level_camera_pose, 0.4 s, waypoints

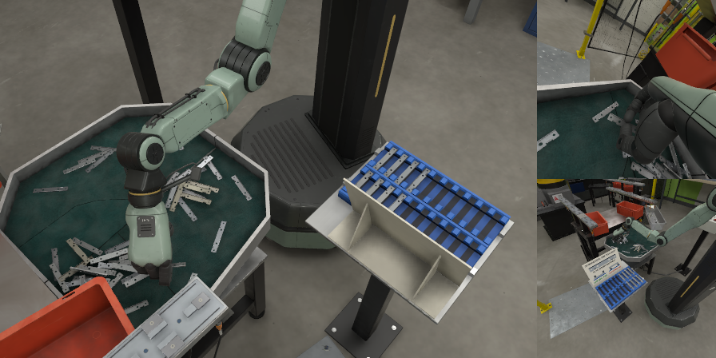R -220 968 462, 0 100 -4, 5 -4 -100, 0, tips 22 43 129, 26 65 130, 8 53 77, -13 50 68. Base. Camera 1010, -1 81 58, 100 1 0
R445742365500600496505496400000t500500500i500500500m500500500r500500500 B500500500

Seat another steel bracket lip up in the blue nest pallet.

R447744368500600496505496400000t501507496i500497499
